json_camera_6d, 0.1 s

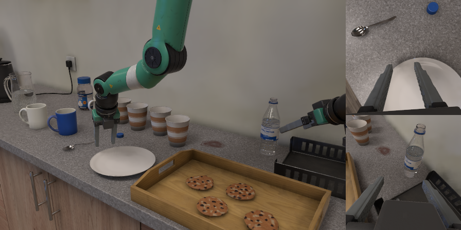R 368 38 888, -32 30 90, 92 -12 36, 80. L -234 91 1021, -17 75 64, 91 -13 40, 44. Base. Camera 472, 0 -95 -32
{"right": {"position": [0.368, 0.038, 0.888], "rotation": [-0.214, -0.947, 0.240, 0.924, -0.117, 0.364], "gripper": 0.080}, "left": {"position": [-0.234, 0.091, 1.021], "rotation": [-0.380, -0.651, 0.657, 0.909, -0.130, 0.396], "gripper": 0.044}, "base": [0.000, 0.000, 0.000]}

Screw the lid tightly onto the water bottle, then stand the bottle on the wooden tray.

{"right": {"position": [0.367, 0.037, 0.890], "rotation": [-0.214, -0.947, 0.238, 0.924, -0.117, 0.364], "gripper": 0.080}, "left": {"position": [-0.235, 0.090, 1.022], "rotation": [-0.379, -0.652, 0.657, 0.909, -0.129, 0.396], "gripper": 0.044}, "base": [0.010, 0.022, -0.036]}
